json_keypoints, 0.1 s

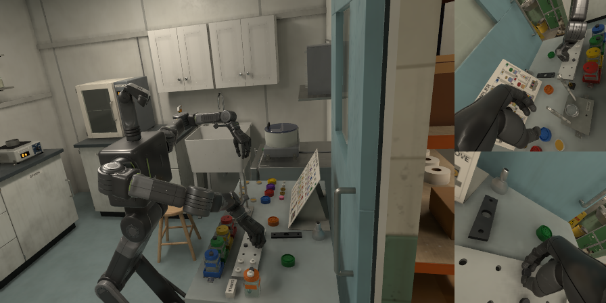R 470 24 32, 0 0 -100, 94 -33 0, 10, tips 14 32 125, 24 55 126, 6 59 125, -10 40 64, -21 39 58. L 351 415 303, 0 0 -100, -77 64 0, 27, tips 15 -26 125, 24 -67 125, 6 -68 125, -10 -40 66, -21 -39 60. Base. Camera 704 -1139 867, -25 91 -32, 97 23 -10
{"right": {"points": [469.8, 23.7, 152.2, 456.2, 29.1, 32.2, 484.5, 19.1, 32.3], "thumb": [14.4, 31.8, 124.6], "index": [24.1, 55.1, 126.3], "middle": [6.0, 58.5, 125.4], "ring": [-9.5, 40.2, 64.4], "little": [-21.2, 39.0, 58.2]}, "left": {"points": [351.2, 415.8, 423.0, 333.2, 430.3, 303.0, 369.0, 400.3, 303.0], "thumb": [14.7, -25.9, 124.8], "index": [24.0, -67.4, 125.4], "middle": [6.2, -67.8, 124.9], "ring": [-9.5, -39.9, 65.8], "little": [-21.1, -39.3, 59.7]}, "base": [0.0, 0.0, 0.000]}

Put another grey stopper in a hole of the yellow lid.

{"right": {"points": [469.6, 24.5, 158.3, 460.3, 28.1, 38.3, 479.2, 21.4, 38.4], "thumb": [15.4, 41.8, 122.6], "index": [22.7, 48.5, 123.6], "middle": [5.9, 55.1, 123.6], "ring": [-9.5, 40.2, 61.4], "little": [-20.1, 38.9, 56.1]}, "left": {"points": [351.6, 415.9, 422.8, 333.4, 430.4, 302.8, 369.5, 400.3, 302.9], "thumb": [14.8, -25.9, 124.8], "middle": [6.2, -67.9, 124.9], "ring": [-9.6, -39.8, 65.7], "little": [-20.9, -39.4, 59.8]}, "base": [0.0, -0.1, 0.000]}
